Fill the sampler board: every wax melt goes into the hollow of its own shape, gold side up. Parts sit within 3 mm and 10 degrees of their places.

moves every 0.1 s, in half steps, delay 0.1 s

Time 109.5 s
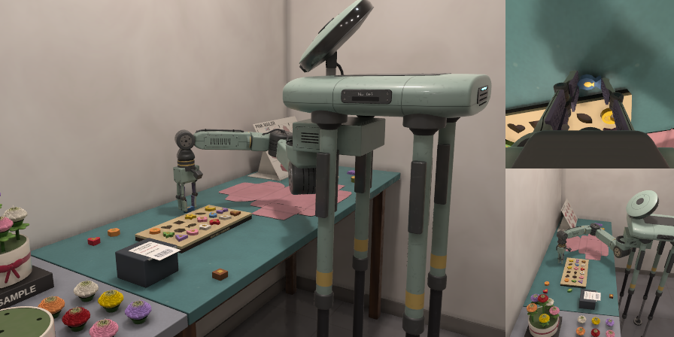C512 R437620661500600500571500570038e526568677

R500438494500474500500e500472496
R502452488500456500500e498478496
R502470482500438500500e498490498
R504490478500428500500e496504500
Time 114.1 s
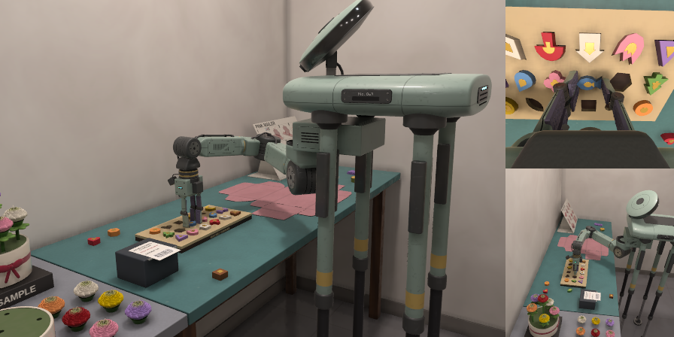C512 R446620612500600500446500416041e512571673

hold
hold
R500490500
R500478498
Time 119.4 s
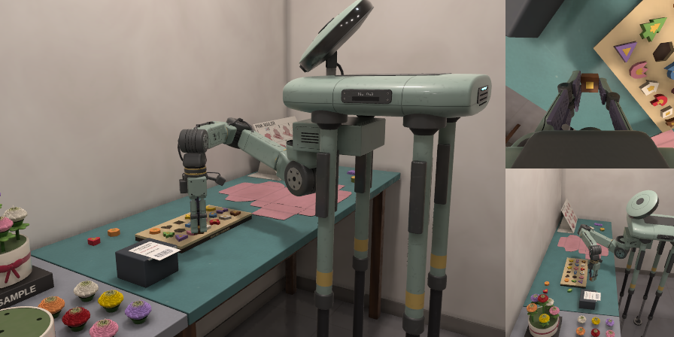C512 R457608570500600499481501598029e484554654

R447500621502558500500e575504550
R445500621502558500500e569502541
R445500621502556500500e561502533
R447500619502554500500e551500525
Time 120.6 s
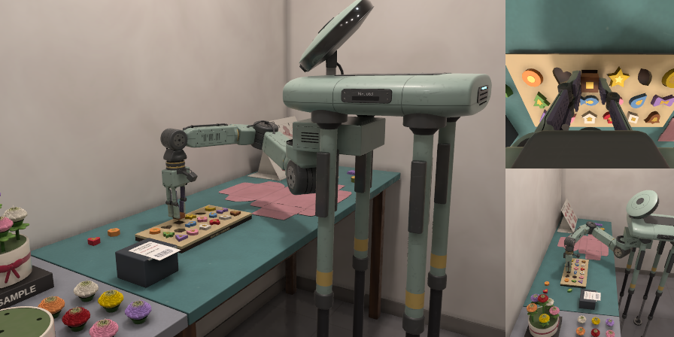C512 R435615620500600500555500583029e510559671

hold
hold
R500506500
R500512500500498500500
R500514500
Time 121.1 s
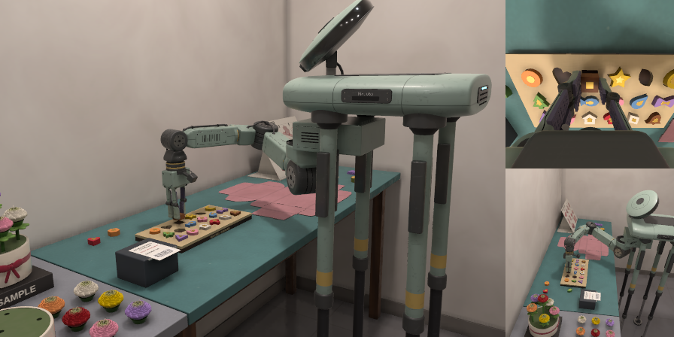C512 R435616620500600500555500583029e510560671

R500512500
R500514498
R500514500
R500510500
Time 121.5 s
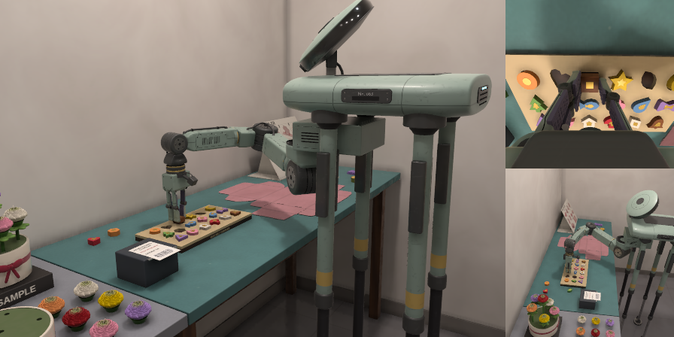C512 R435618620500600500555500584029e509561671

hold
hold
hold
R500504500
R500506500500500500510
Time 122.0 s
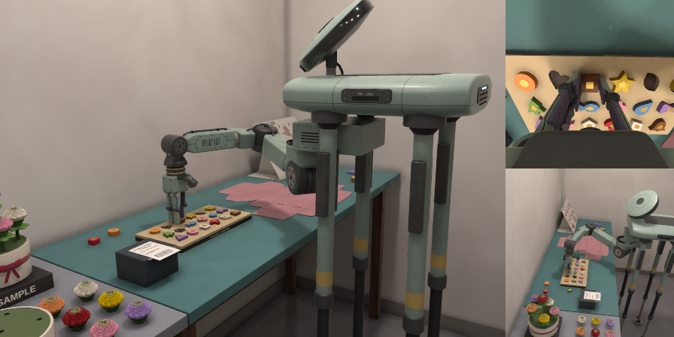C512 R435620620500600500554500584029e509562671

R500506500500500500504
hold
hold
R500498500
R500488500
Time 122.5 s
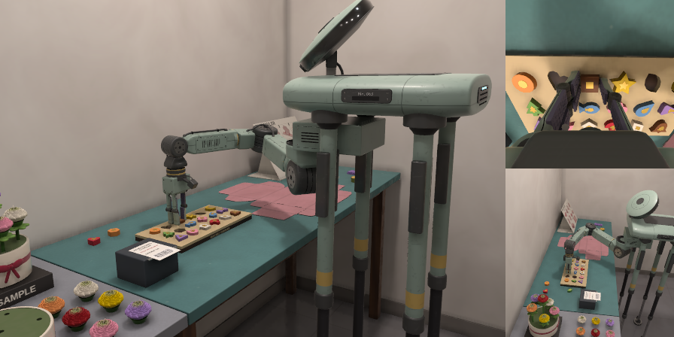C512 R435621620500600500554500584033e509562671

R498476500
R490460498
R476452493500502500512e480472486
R448462487500506500500e457474475
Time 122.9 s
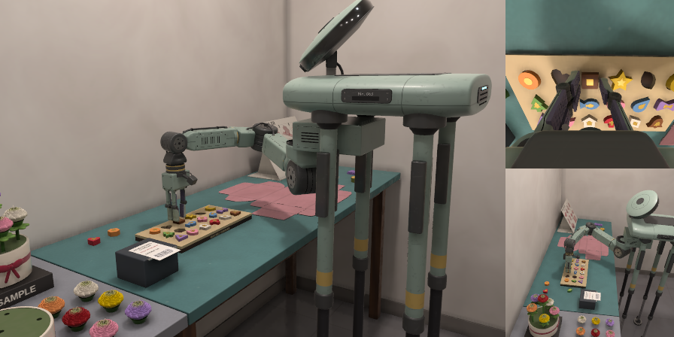C512 R434616620500600500555500584033e509561671

R422480482500508500500e433486465
R394496476500510500500e411498452
R381500471502514500500e399502438
R373500469502516502500e398504428
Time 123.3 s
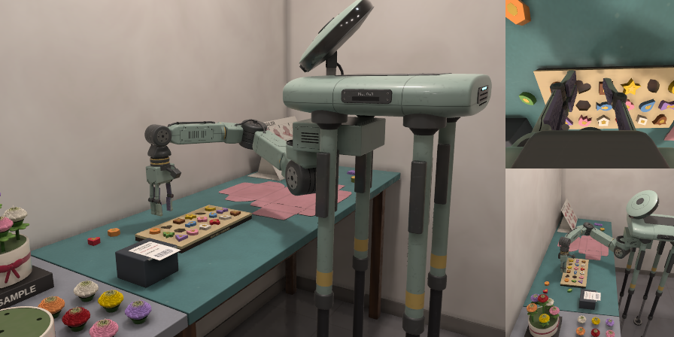C512 R420611617500600500559500581045e496557664

R373500469500516502500e402506420
R381506473500514502500e412510418
R396514476502510502500e424512420
R424526482502506504500
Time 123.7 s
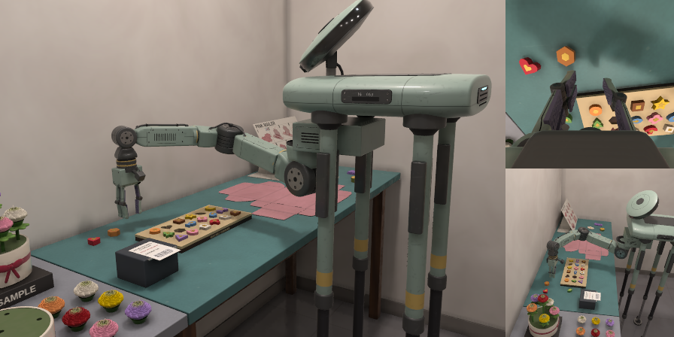C512 R394611610501600500567500574045e476559647

R450534489500504504500
R474534497
R490524500
R498512500
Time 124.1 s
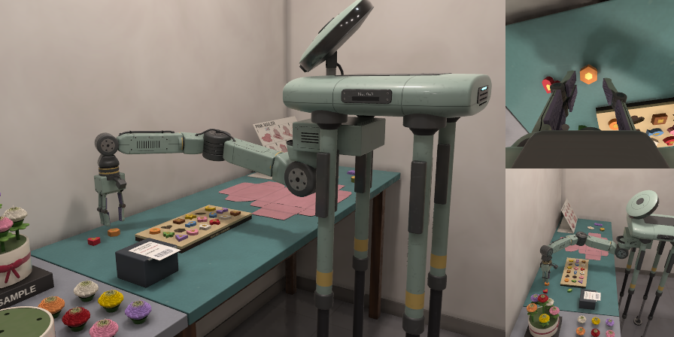C512 R383617608500600500570500572045e468562638

hold
hold
R500516500
R500528500
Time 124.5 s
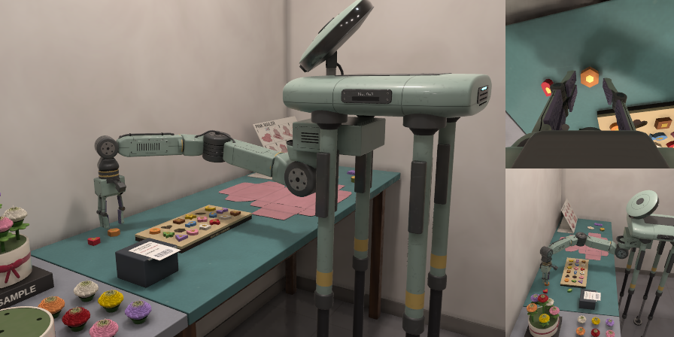C512 R383618608500600500569500572045e468563639

R500532500
R498522500500502500484
R498512500
hold
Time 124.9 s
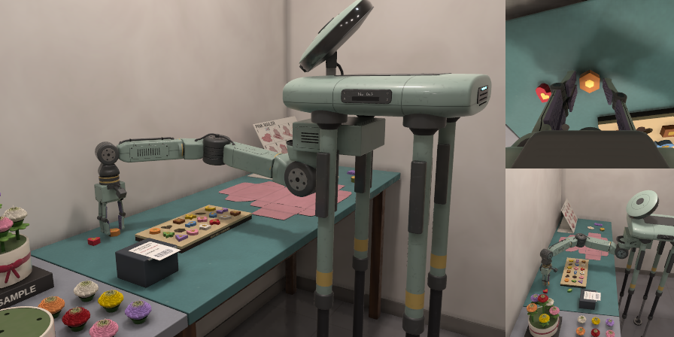C512 R383623608500600500570500572045e467566639

hold
hold
hold
R500498500
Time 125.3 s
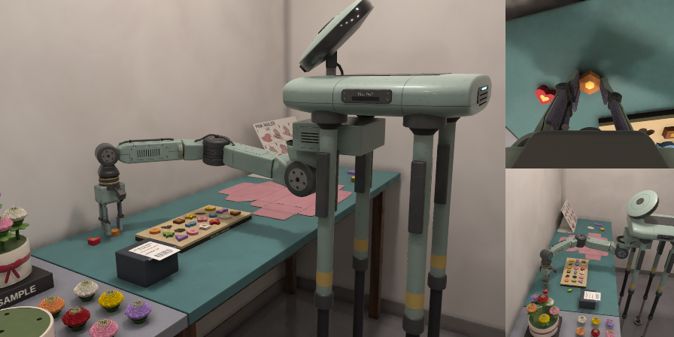C512 R382624608500600500570500571034e467567639

R500488500
R502472500
R508448500e506468500
R522434498500504500500e514460508
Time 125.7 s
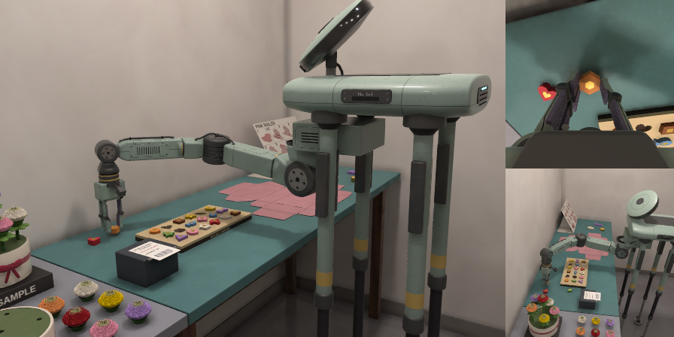C512 R383620608499600500570500571034e467565639

R550438493500510498500e533460529
R578452490500516498500e549468549
R606472486500522498500e567472565
R628490485500528498500e578476572
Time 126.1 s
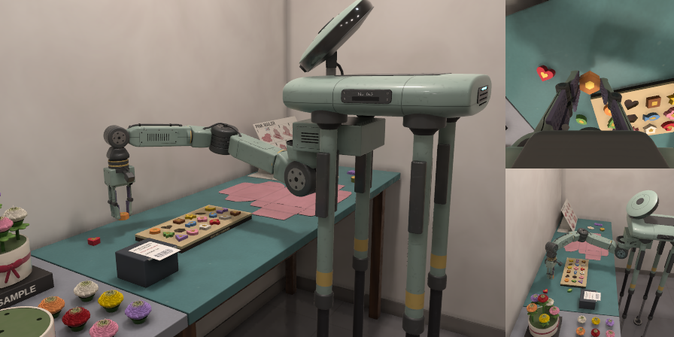C512 R394609606499600500575500566034e473558644

R638500483498532498500e585478568
R640502481498534498500e585480560
R630504483498530498500e577482548
R620508485498526496500e569486539
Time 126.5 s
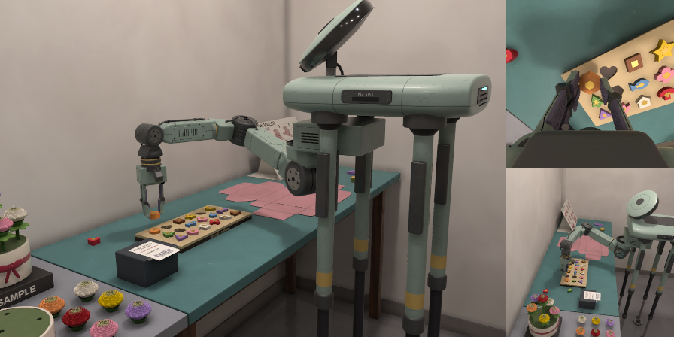C512 R421608603499600501588501548034e490553658

R592520488498520496500
R562532491498512498500
R530532495500506498500
R510524498
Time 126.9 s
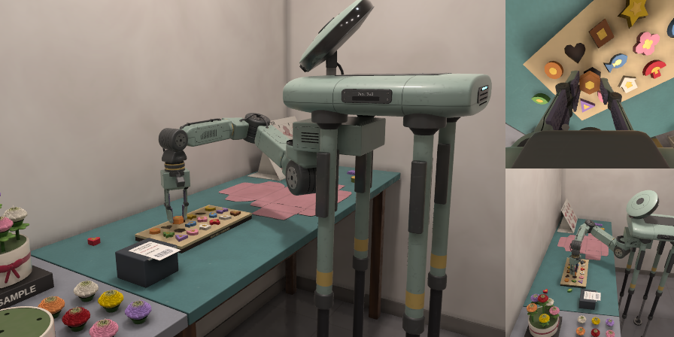C512 R438613601499600500593500537034e502552665

R502512498
R500506500
hold
hold
R500506500
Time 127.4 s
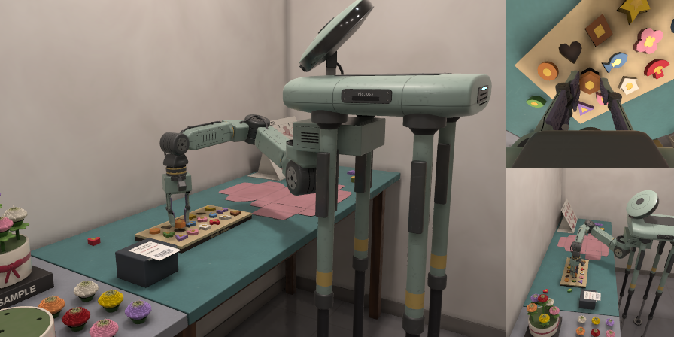C512 R439615601500600500593500536034e502553665

R500512502500502500500
R500514500
R500512500
R500514500
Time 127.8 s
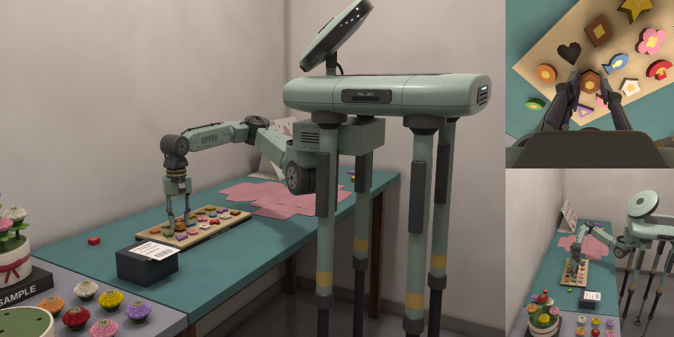C512 R439617601500600500593500536034e501554666

R500514500
R500510500
hold
hold
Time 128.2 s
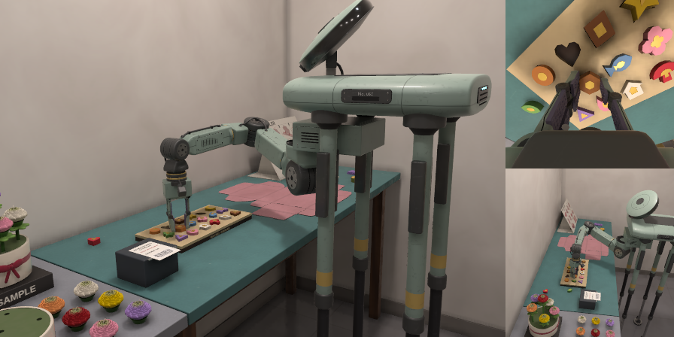C512 R439620601500600500593500536034e501555666

hold
R498504500
R498506500498500500510
R500506500498500500505
hold
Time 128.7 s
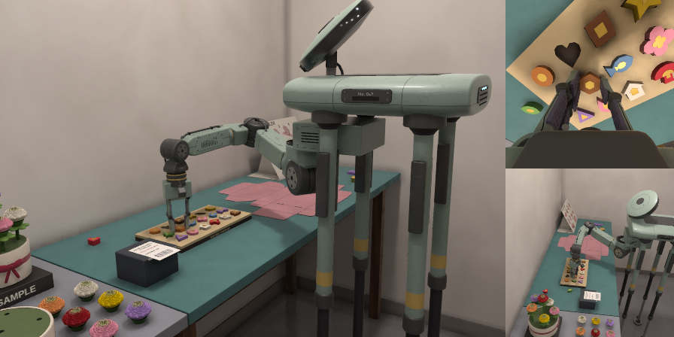C512 R439620601500600500593500536034e501556666

hold
R500498500
R500488500
R498476500e502480494
